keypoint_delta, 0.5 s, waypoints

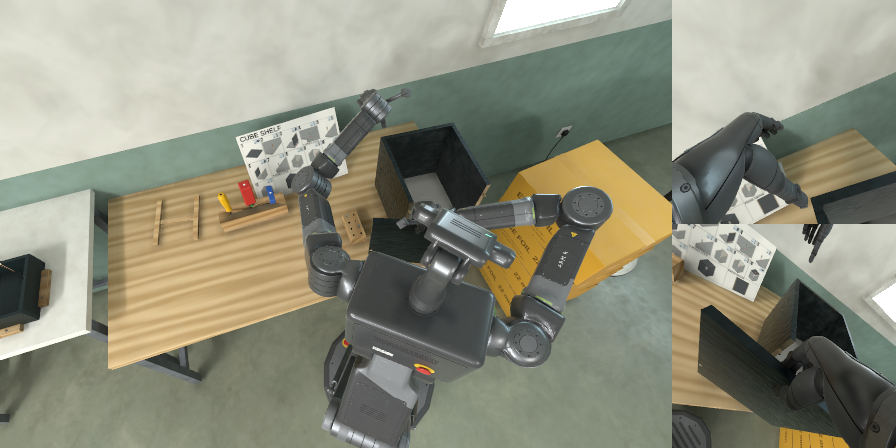R 244 975 573, -1 100 1, -4 -1 100, 8, tips 15 31 124, 22 54 125, 5 53 125, -13 51 122, -25 50 108. L 135 883 993, 24 92 30, 33 21 -92, 96, tips 15 12 123, 21 -106 124, 4 -107 125, -13 -107 121, -27 -101 104. Base. Camera 2033, -1 86 51, 100 2 0

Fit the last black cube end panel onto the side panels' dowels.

R501497499499500509500501492t502546474i497471483m499486492r502493497l500501499 L501500499500499500500499500t500500500i500500501m500500500r500500500l500497499 B509463409
